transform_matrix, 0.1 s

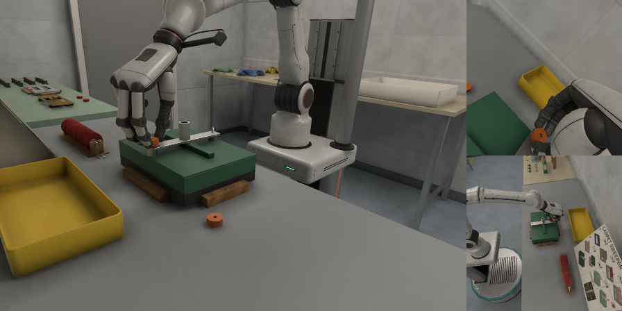R 693 93 937, 0 -1 -100, 97 23 0, 19, tips 22 46 177, 34 88 178, 9 85 178, -14 61 79, -31 59 72. Camera 1016 686 1145, -65 -67 -35, -73 68 4
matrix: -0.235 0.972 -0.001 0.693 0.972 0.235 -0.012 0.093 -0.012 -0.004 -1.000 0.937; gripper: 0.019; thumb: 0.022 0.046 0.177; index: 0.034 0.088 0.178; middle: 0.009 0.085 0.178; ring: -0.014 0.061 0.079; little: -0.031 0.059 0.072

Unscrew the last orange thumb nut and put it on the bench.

matrix: -0.428 0.904 -0.002 0.693 0.904 0.428 0.000 0.092 0.001 -0.002 -1.000 0.937; gripper: 0.005; thumb: 0.021 0.058 0.173; index: 0.033 0.083 0.177; middle: 0.009 0.079 0.176; ring: -0.015 0.061 0.079; little: -0.030 0.059 0.073
